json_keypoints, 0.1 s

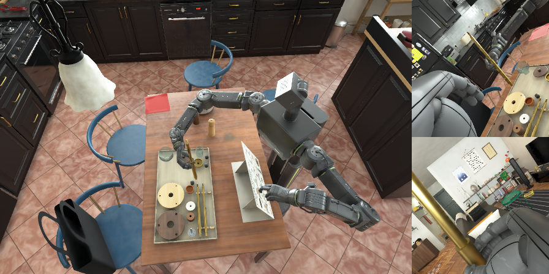R 556 -119 397, -43 89 -14, 90 43 4, 14, tips 12 26 104, 18 51 105, 3 52 105, -11 50 103, -23 49 92. L 384 256 541, 13 -22 -97, -48 84 -26, 67, tips 13 1 105, 20 -79 105, 6 -79 105, -9 -34 55, -18 -33 50. Base. Camera 819 456 1516, -30 -50 -81, -85 52 0
{"right": {"points": [606.8, -226.8, 413.7, 540.7, -126.7, 396.5, 570.9, -112.2, 397.8], "thumb": [11.6, 25.6, 104.4], "index": [17.5, 51.0, 104.9], "middle": [2.9, 52.5, 105.1], "ring": [-11.0, 50.5, 102.8], "little": [-23.5, 49.1, 92.0]}, "left": {"points": [369.0, 282.8, 656.8, 363.3, 292.7, 529.6, 405.5, 219.7, 551.9], "thumb": [12.7, 0.8, 104.5], "index": [19.5, -78.7, 105.3], "middle": [5.8, -79.3, 104.8], "ring": [-8.7, -34.2, 55.1], "little": [-18.2, -33.0, 49.7]}, "base": [0.0, 0.0, 0.000]}

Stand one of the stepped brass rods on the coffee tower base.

{"right": {"points": [606.0, -225.0, 415.0, 546.0, -122.1, 397.7, 564.0, -113.4, 398.5], "thumb": [12.5, 42.7, 98.5], "index": [17.3, 40.5, 101.3], "middle": [3.1, 48.9, 103.7], "ring": [-10.2, 45.9, 101.0], "little": [-23.3, 48.8, 92.0]}, "left": {"points": [368.2, 284.6, 656.5, 362.6, 294.2, 529.4, 404.7, 221.5, 551.7], "thumb": [12.7, 1.0, 104.5], "index": [19.4, -78.6, 105.3], "middle": [5.8, -79.4, 104.9], "ring": [-8.7, -34.2, 55.2], "little": [-18.1, -33.1, 49.6]}, "base": [-16.7, -47.3, -0.108]}
